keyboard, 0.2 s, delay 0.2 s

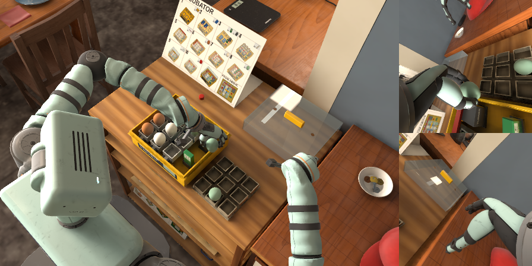R 301 955 475, 0 100 0, 68 0 74, 81, tips 12 -9 103, 18 87 105, 3 88 105. L 45 1019 617, 1 100 1, -100 1 -3, 35, tips 12 -15 104, 18 -62 105, 3 -63 105. Base. Camera 1999, 0 84 55, 100 0 0

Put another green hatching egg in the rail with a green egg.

L> a34 f3 w18 q1 x15
